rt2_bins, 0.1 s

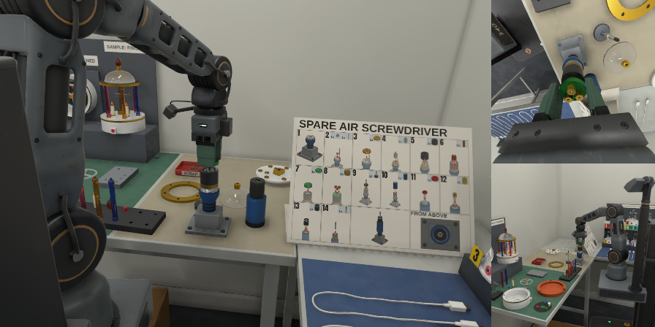R 372 -202 184, 0 0 -100, 98 -22 0, 41. Base. Camera -341 -247 447, 93 -5 -36, -4 -100 5

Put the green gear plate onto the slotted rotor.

0 128 128 124 128 128 128 185 128 128 128
